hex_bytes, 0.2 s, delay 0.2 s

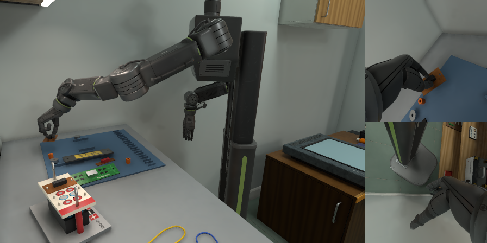R 64 481 1301, 2 80 60, -6 60 -80, 81, tips 13 -10 103, 18 89 104, 3 90 105, -11 90 102, -24 88 86. L -492 357 879, -2 100 0, 96 2 28, 1, tips 13 -30 105, 13 -49 105, 5 -37 59, -9 -34 53, -17 -33 48. Base. Camera 1285, 1 31 95, 100 -3 0

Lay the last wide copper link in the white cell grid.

8008008008008008000008008008008008008008008008008008008008008008005F68F27597EA7F496AFFF8008008008008008008007FF7EC8018017F27FA8017E7800800800
